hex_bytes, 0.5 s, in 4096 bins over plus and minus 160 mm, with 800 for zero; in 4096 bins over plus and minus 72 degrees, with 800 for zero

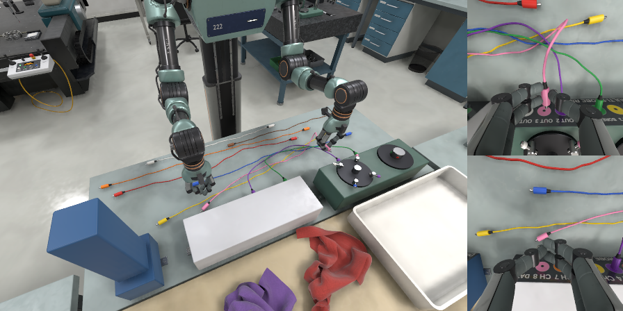R -126 617 372, 0 100 0, 89 0 45, 0, tips 0 -6 144, 12 4 146, -12 4 146. L 349 614 566, 0 100 0, 95 0 30, 6, tips 0 13 144, 12 -11 146, -12 -10 146. Base. Camera 1571, -2 76 65, 100 3 0

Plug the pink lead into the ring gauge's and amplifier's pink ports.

8007FA803800800800FFF80092B74E80071477C8006F97797FE7FA7FF800800800FFF8008008008008008008008008008007F8800
